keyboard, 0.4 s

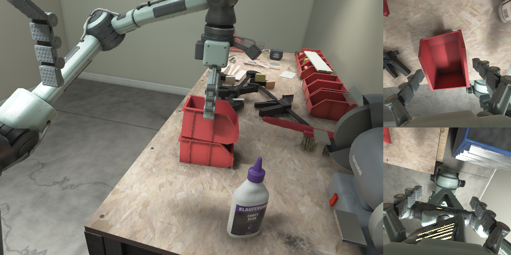R -180 125 241, 0 100 0, -25 0 -97, 116. L 63 270 572, 0 100 -1, -15 -1 -99, 116. Camera 1317, 3 50 87, 100 -6 0

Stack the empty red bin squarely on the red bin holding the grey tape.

L> a57 r44 s12
